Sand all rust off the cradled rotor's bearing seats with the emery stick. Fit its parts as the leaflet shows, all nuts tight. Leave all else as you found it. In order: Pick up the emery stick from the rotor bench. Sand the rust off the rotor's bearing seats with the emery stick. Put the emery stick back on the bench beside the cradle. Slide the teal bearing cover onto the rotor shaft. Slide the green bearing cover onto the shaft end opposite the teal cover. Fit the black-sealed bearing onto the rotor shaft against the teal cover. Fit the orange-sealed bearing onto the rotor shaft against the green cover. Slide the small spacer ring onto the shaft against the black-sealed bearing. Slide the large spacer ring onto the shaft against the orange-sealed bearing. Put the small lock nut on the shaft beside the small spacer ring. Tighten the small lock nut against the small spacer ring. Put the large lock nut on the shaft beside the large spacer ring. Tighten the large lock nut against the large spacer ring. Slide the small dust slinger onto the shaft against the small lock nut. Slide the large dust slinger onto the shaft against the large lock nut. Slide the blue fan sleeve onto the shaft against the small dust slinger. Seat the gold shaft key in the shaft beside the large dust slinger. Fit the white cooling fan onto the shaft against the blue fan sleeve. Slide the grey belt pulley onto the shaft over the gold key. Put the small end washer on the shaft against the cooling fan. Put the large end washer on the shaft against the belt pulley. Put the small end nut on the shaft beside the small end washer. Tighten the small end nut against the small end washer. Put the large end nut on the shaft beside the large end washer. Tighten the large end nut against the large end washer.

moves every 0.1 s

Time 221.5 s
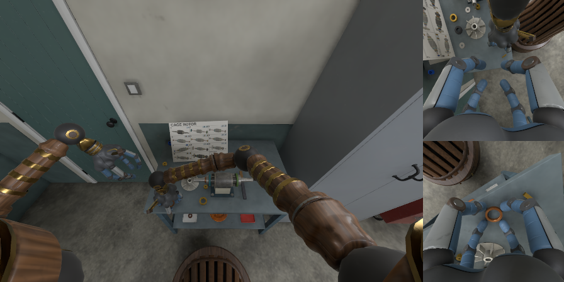C546 R438723331500600500473500596049t500465679i535500679m500534679r465500679e538623340 L401657345542591501551477417052t500536679i536500679m500464679r464500679e338614248 E500546

Rt500511495i483500492m500483492r517500492
Rt500518491i473500486m500473486r527500486
Rt500519492i474500487m500474487r526500487
Rt500511495i483500492m500484492r517500492
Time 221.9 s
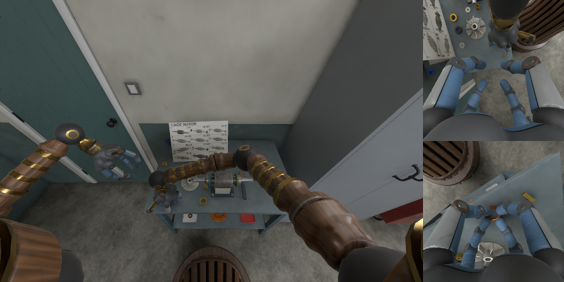C546 R438723331500600500473500596024t500478674i523499675m500522674r476499675e538622340 L401657345542591501551477417052t500536679i536500679m500464679r464500679e338614248 E500546

R502500499t500508496i482501490m500484491r518501490
R502498499t500509495i481501489m500483490r519501489
R501494499i480501489m500482490r520501489
R501489499t500510494i479501488m500481489r521501488
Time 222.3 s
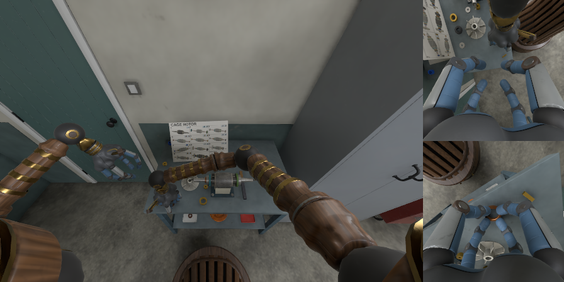C546 R439722331500600500473500596024t500478675i523499676m500522675r476499676e539622340 L401657345542591501551477417052t500536679i536500679m500464679r464500679e338614247 E500546

R501485499t500511493i478501487m500480488r522501487
R501484499t500512493i477501486m500479487r523501486
R501490498
R501496498
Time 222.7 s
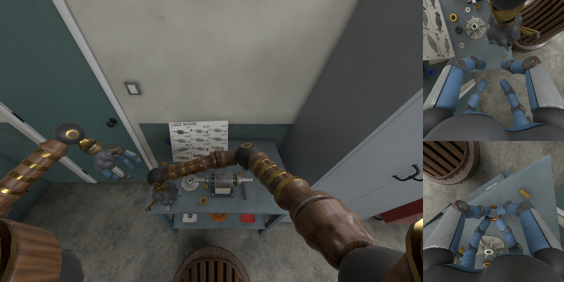C546 R439717331500600500473500596024t500478675i523499676m500521675r476499676e539620342 L401657345542591501551477417052t500536679i536500679m500464679r464500679e338614248 E500546

R501499499
hold
R502498499
R508490499500500502500e511496504
R516482500499500505500e526492509
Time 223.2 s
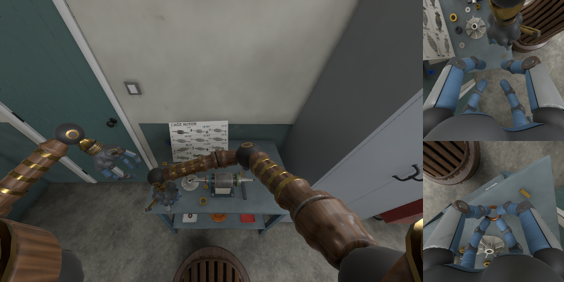C546 R440715331499600500473500596024t500478675i523499676m500521675r476499676e542620342 L401657345542591501551477417052t500536679i536500679m500464679r464500679e339614248 E500546

R528477501498499509500e544481515
R539476500497499512500e559474516
R544477500496499513500e570480509
R545479500495499513500e575494498
